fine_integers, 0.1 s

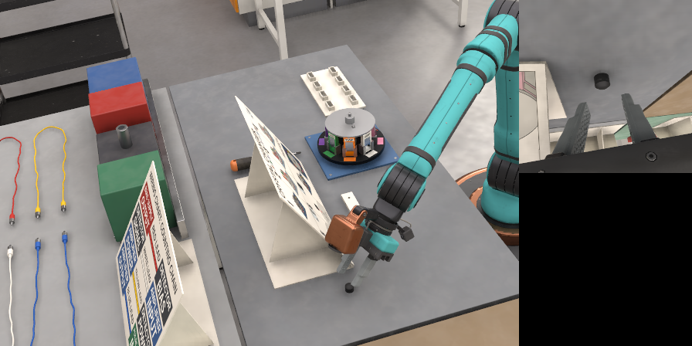R 601 638 907, 54 38 -75, -58 82 0, 40. Camera 632 1678 2041, 10 -78 -62, -99 -3 -12
60120,63755,90724,-7398,23242,2746,4046

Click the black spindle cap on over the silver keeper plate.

60016,63792,90055,-7400,23242,2743,4046
